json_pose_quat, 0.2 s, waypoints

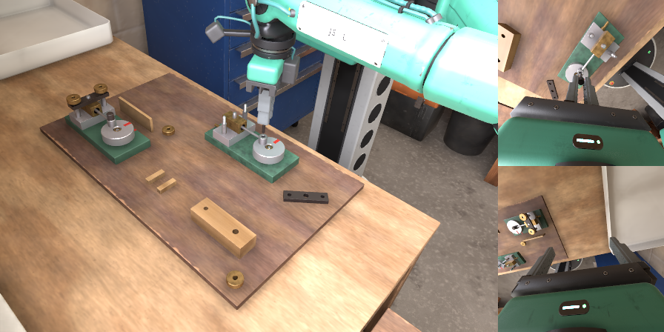R 573 -367 285, 0 0 -100, 0 -100 0, 110. L 412 134 115, 0 0 -100, -87 -50 0, 11. Camera 849 528 518, -53 -52 -67, -73 68 5
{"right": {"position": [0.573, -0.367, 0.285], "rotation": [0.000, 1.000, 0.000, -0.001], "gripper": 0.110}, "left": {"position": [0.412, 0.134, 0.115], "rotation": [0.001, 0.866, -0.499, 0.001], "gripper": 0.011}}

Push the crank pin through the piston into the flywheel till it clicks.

{"left": {"position": [0.412, 0.134, 0.113], "gripper": 0.000}}
